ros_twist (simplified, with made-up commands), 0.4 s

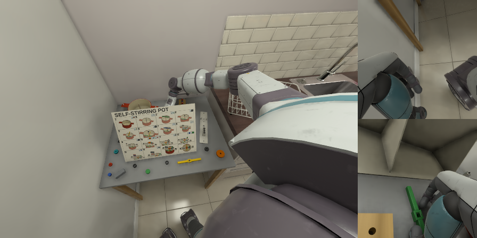R 635 -352 799, -1 4 -100, -40 91 4, 26, tips 24 26 133, 25 90 135, 9 55 93. L 78 222 561, -45 -1 -89, -89 0 45, 30, tips 21 -33 153, 30 -83 154, 6 -83 155. Base. Head -36 51. Camera 101 -44 1533, 51 -37 -78, -59 -81 0

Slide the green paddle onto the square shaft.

right_twist: {linear: {x: 0.000, y: 0.000, z: 0.000}, angular: {x: 0.00, y: 0.00, z: 0.00}}
right_gripper: {position: 0.020}
right_thumb: {thumb_x: 0.001, thumb_y: 0.009, thumb_z: 0.000}
right_index: {index_x: 0.004, index_y: -0.014, index_z: 0.001}
right_middle: {middle_x: 0.000, middle_y: 0.000, middle_z: 0.000}
left_twist: {linear: {x: 0.000, y: 0.000, z: 0.000}, angular: {x: 0.00, y: 0.00, z: 0.00}}
left_gripper: {position: 0.030}
left_thumb: {thumb_x: 0.000, thumb_y: 0.000, thumb_z: 0.000}
left_index: {index_x: 0.000, index_y: 0.000, index_z: 0.000}
left_middle: {middle_x: 0.000, middle_y: 0.000, middle_z: 0.000}
cmd_vel: {linear: {x: 0.000, y: 0.000}, angular: {z: 0.000}}
head: {pan: 0.00, tilt: 0.00}
